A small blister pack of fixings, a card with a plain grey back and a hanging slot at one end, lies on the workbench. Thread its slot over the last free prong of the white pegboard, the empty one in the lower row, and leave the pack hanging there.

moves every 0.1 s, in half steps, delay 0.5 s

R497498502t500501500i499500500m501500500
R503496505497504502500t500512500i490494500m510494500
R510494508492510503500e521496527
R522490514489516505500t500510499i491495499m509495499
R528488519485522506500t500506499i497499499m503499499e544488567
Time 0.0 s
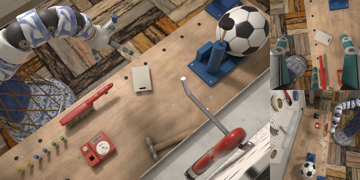C563 R459700394536590524506523403142t500418647i571541647m429541647e377653346

R534484520479530508500t500504500i497498500m503498500e552482588
R538484523474534508500t500502502i490494502m510494502
R541480520473538507500t500499500i498499500m502499500
R540482519473538507500t500502501i494497501m506497501
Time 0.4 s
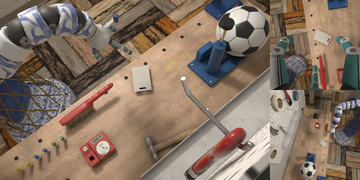C563 R460699394536591520502521402125t500429647i561535647m439535647e379653347

R535484515472538505500t500501499i503502499m497502499
R530486516473536504500
R526486513472536502500
R526486513471536501500
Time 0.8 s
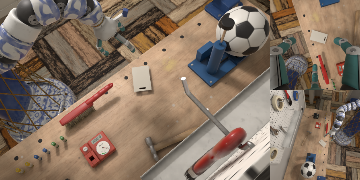C563 R467697397533594501483508402111t500433648i554531648m446531648e389649365

R524488510470536499500
R520490508472534498500
R517490507473530497500
R514494503473530497500
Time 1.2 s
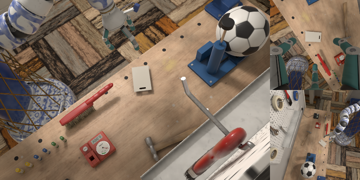C563 R473695398529594483464494407113t500435647i556532647m444532647e394645380

R511494502472528495500
R511498502472528495500e528490610
R510496500469530494500e532494595
R512496499468532493500e540492586
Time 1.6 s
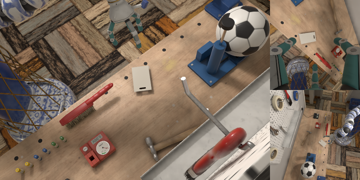C563 R477694399523590464446481418115t500435647i557533647m443533647e398641404

R509494496469530490500e540478579
R509492496470526489500e540464567
R505494494474522491500e534464545
R503496493481516494500e531470527
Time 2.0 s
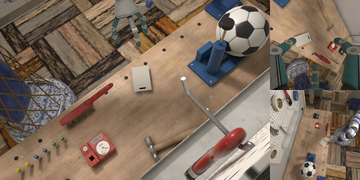C563 R479693398516583447433471432115t500435647i557533647m443533647e401638425

R502496492489510495500
hold
R499494498499502498500
hold
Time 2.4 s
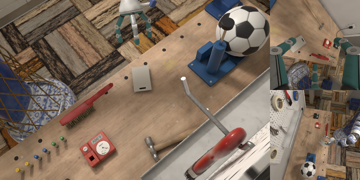C563 R481693397509572431421464451115t500435647i557533647m443533647e408635439

hold
hold
hold
hold
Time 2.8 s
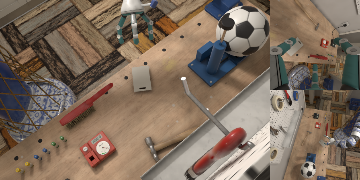C563 R481692396507567426417463458115t500435647i557533647m443533647e412632442

R497498502
R495496503
hold
R496498501
hold
R497498499
hold
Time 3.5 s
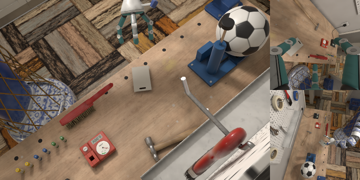C563 R481692396507567426417462459115t500435647i557533647m443533647e412631442

R497498499
R497506499e503502501
R497516499e503514501
R497530502e501528502
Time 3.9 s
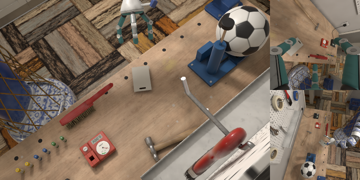C563 R481692396507567426417462459115t500435647i557533647m443533647e411632442

R498542501e501544502
R498554501e503554501
R497564499e503562498
R497566499e503562498
R497564499e502560499
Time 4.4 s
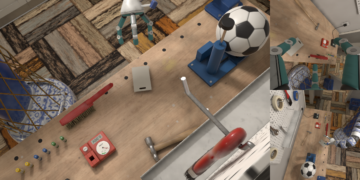C563 R481694396507567426417463459115t500435647i557533647m443533647e412632442

R498558501e503556501
R498558501e503556501
R498556501e503556501
R497556499e502556499
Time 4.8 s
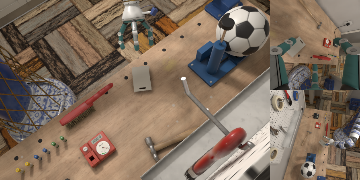C563 R481705396507567426417462459115t500435647i557533647m443533647e412644442

R497556499e502556499
R497556499e501556502
R498556501e503556501
R498554501e503556501
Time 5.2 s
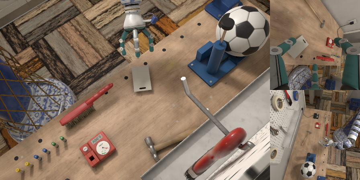C563 R481715396507567426417462459115t500435647i557533647m443533647e412652442

R498556501e503556501
R497556499e503556501
R497556499e501556502
R497552499e501554502
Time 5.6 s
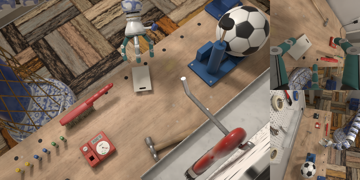C563 R481725396507567426417463459115t500435647i557533647m443533647e412662442

R498542501e499550503
R498528501
R498514501
hold
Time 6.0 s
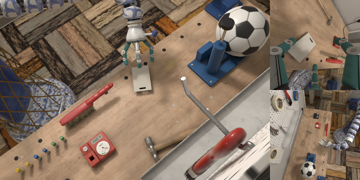C563 R481735396507567426417462459115t500435647i557533647m443533647e412672442

hold
hold
hold
R497512495499500498500
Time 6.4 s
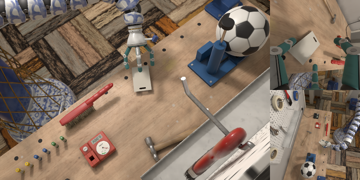C563 R481742396507567426417463459115t500435647i557533647m443533647e412681442

R498524487
R498540480
R500548476
R500548478
R500542483500498500500
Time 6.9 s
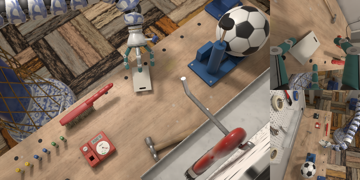C563 R481742396507567426417463459115t500435647i557533647m443533647e412681442

R498528487e505510489
R498518490e503504493
R497508495
hold
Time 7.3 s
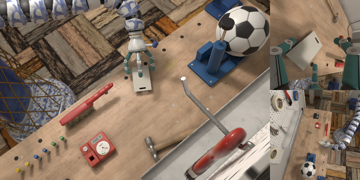C563 R481749393507566426417463459115t500435647i557533647m443533647e412685440

hold
R498498501t500507500i495497500m505497500
Rt500513500i490494500m510494500
Rt500512500i490494500m510494500
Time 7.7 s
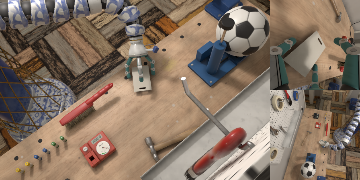C563 R482754391507566425417462458115t500435647i557533647m443533647e413687438

Ri490494500m510494500
Rt500503500i490494500m510494500
Rt500492500i490494500m499500500
Rt500491500i490494500m498501500
Ri490494500
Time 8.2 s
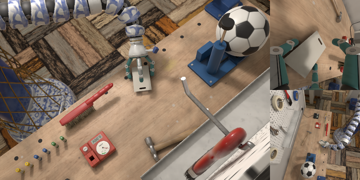C563 R482754390507566426417463458099t500444647i550529647m450529647e413688438

Ri490494500
Ri489494500
Rt500508500i498499499m503498500
Rt500513500i496497498m509494499
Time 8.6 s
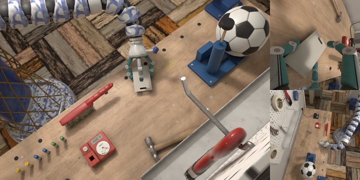C563 R482754390507566426417463458087t500441647i537522647m454526647e413688438

Rt500514500i496498500m509495500
Rt500501500i497498501m499500500
Rt500498500i498499501m498500500
Rt500503500i498499499m505495500
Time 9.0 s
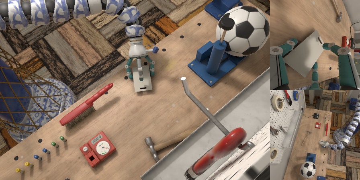C563 R482754391507566426417463458082t500438647i527516647m454527647e413688438

Rt500510500i494496497m512493499
Rt500514499i490494495m516491498
hold
Rt500512498i491495497m512492497
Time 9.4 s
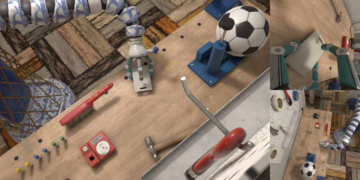C563 R482754390507566426417463458073t500445647i524514647m455526647e413688438

Rt500512498m511490498
Rm510489498
Ri498499500m509488498
hold
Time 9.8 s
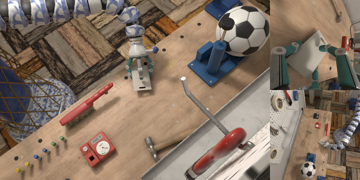C563 R482754390507566426417463458056t500452647i516509642m464524646e413688438

hold
R497484499m508487498
R497468499
R498444497e493476505
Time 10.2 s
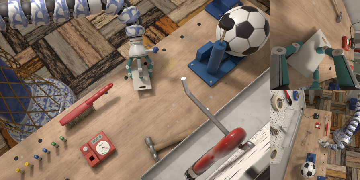C563 R482754390507566426417463458050t500454646i510506641m466524646e413688438

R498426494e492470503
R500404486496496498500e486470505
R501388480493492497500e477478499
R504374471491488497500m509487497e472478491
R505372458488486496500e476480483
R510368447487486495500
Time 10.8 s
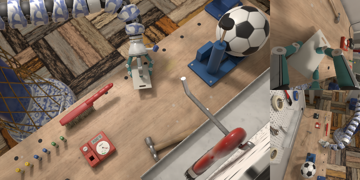C563 R482750390508567426417463458050t500454646i510506641m465524646e412686438

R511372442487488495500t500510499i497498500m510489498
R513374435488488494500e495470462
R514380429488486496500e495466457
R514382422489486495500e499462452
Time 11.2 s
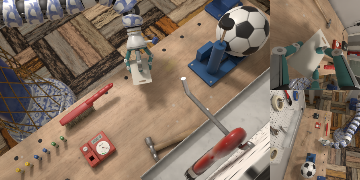C563 R483730386512564424419463455048t500456646i510506641m466522646e407681437

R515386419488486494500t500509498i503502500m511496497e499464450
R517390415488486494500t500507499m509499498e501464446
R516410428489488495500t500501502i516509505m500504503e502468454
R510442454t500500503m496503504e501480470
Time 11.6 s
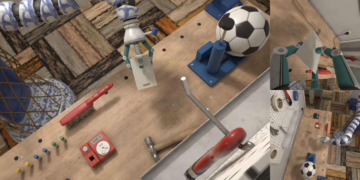C563 R485708376520559422421462451041t500459646i508504641m469518646e405676430

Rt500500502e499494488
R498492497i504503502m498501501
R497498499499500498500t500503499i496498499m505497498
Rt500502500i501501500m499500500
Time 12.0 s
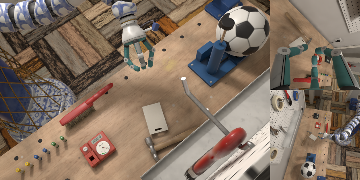C563 R488691364528554420424462448024t500471644i509505641m481510643e405671423

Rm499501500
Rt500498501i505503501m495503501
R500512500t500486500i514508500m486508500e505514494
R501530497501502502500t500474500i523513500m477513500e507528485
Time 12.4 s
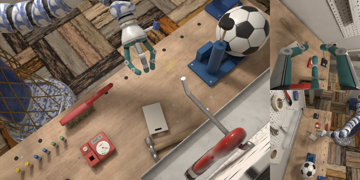C563 R490684358531551420425461446037t500471647i522513646m477513647e405669420

R503558493504502502500t500466500i530517500m470518500e507534483
R505578489507502503500t500474500i524514500m476514500
R506598488508502504500
R507610485508504504500
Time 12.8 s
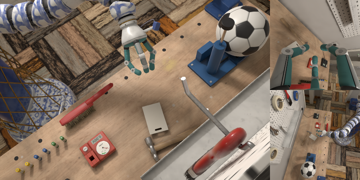C563 R490684358531551420425461446037t500473647i523513646m477513646e405669419

R507622483509506506500e514532493
R508626480511506505500e520526494
R511626480512504506500e523520491
R508624477512504506500e527524483
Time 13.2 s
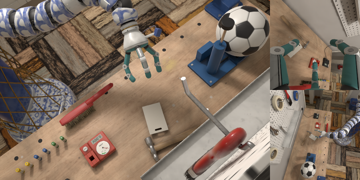C563 R491694356529553421425461446109t500437647i554531647m446531647e406676416

R509614474512504506500e532530473
R507604475511504505500e529526472
R504584478509504503500
R503564483507502503500
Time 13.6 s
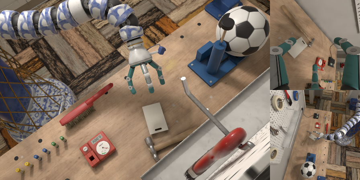C563 R492712353525557422424461447115t500434647i557533647m443533647e408680415

R503540491
R501520494503500501500
hold
R498498501
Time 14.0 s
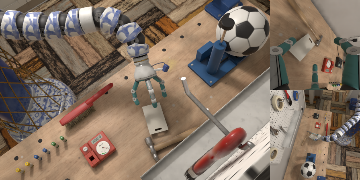C563 R494735349520563425424462447115t500434647i557533647m443533647e414686411

hold
hold
R498508497
R498522490
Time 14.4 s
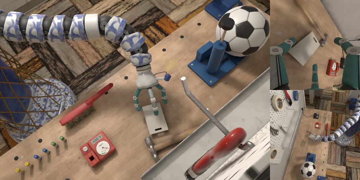C563 R495743347519565427424462447115t500434647i557533647m443533647e416687409

R499538481
R501544477
R502542479
R504536485500500500500
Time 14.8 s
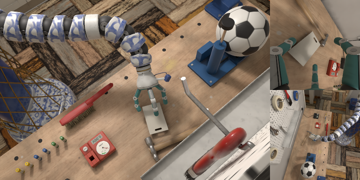C563 R495743347519566427424462447115t500434647i557533647m443533647e416687409

R502524489
R500516493
hold
hold
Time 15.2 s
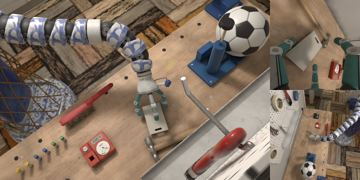C563 R495749343518565427424462447115t500434647i557533647m443533647e417690406

R498498501
Rt500513500i490494500m510494500
hold
Ri490494500m510494500
